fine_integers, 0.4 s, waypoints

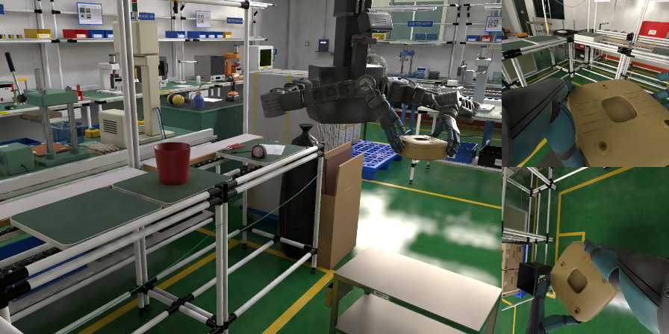R 563 -19 1122, 21 92 -33, 50 -39 -77, 30, tips 55 104 74, 27 143 97, 4 154 102, -18 145 98. L 603 61 1048, 0 -57 -82, -100 1 0, 96, tips 2 26 114, 20 -123 113, 4 -119 117, -12 -115 116. Base. Camera 1924 -990 1442, -92 25 -30, 26 97 1
56273,-1936,112188,-19116,-3766,-5653,2958,5512,10378,7436,2675,14309,9700,427,15362,10160,-1780,14479,9751,60308,6126,104798,18650,-18813,5874,9600,197,2576,11381,1979,-12275,11331,421,-11853,11664,-1213,-11539,11648,0,0,0

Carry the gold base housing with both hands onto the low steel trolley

55768,-1245,110810,-18890,-3870,-5561,1363,5510,10383,7432,2679,14116,9912,250,14063,11439,-1780,13578,10651,59919,6102,103197,18794,-18744,5916,9600,1456,2543,11529,2117,-11796,11612,434,-11914,11654,-1220,-11621,11668,-6,10,1
